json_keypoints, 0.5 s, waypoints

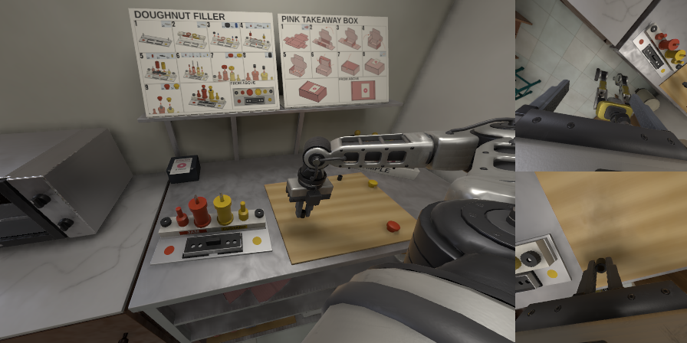R 302 -374 82, 1 0 -100, -51 -86 0, 18. L 330 200 468, 0 0 -100, 0 -100 0, 110. Base. Head -38 36. Camera 109 -53 489, 64 -49 -59, -61 -79 0
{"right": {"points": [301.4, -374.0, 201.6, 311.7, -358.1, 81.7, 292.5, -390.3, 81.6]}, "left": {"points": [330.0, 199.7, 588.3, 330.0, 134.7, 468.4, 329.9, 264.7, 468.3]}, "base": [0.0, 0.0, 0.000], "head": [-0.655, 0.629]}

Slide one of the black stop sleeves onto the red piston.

{"right": {"points": [408.2, -232.3, 290.1, 413.7, -223.8, 170.1, 403.5, -241.0, 170.1]}, "left": {"points": [330.1, 199.7, 588.3, 330.1, 134.7, 468.3, 330.0, 264.7, 468.3]}, "head": [-0.654, 0.628]}
